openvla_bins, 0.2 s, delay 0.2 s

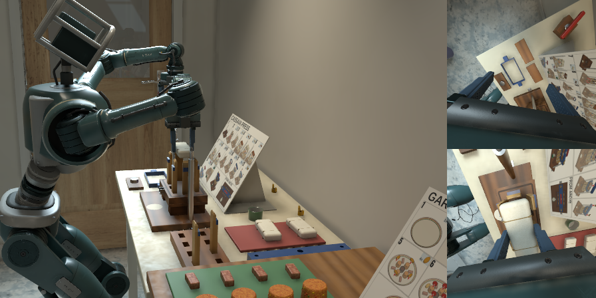R -136 -4 1697, -2 97 26, 96 -6 27, 50. L -195 -184 2053, -3 97 26, 92 13 -37, 110. Base. Camera 658, 3 -97 -26

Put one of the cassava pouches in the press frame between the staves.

128 143 132 128 128 128 98 128 128 128 128 128 128 255 128 128 128
